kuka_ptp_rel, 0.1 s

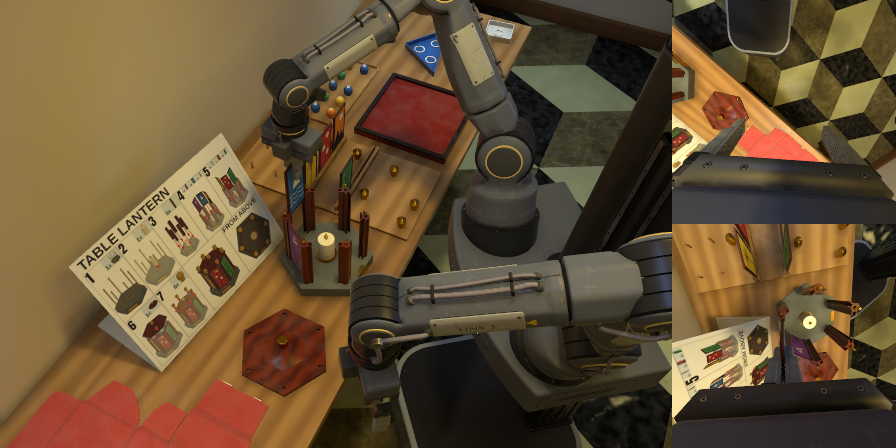R joints 27 25 34 93 -36 72 -30, 473 -273 1071, 0 0 -100, -75 66 0, 3. L joints -10 15 -2 96 -20 73 15, 435 222 1124, 0 0 -100, 0 100 0, 110. Torso joints 575. Base. Camera 556 573 1987, -12 -60 -79, -98 20 0

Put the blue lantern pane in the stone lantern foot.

R: PTP_REL {A1 0.25, A2 1.20, A3 -0.81, A4 1.22, A5 -1.05, A6 -2.30, A7 0.59}
R: GRIP(0.1)
